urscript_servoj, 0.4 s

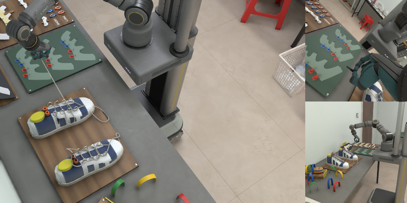R joints 47 60 69 79 131 -99 25, 481 -72 966, 26 -6 -96, -97 1 -26, 0, tips 15 32 90, 17 45 91, 6 38 53. Torso joints 576. Base. Camera 723 892 2103, -38 -41 -83, -82 57 9
servoj([0.8152, 1.0393, 1.2096, 1.3875, 2.2854, -1.7300, 0.4412])
rq_move(255)
set_thumb([0.015, 0.032, 0.090])
set_index([0.017, 0.045, 0.091])
set_middle([0.006, 0.038, 0.053])
set_torso([0.576])
set_base([0.000, 0.000, 0.0000])

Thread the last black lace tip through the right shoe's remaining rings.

servoj([0.8908, 1.0217, 1.2185, 1.3103, 2.2497, -1.8046, 0.3135])
set_thumb([0.016, 0.038, 0.087])
set_index([0.017, 0.039, 0.087])
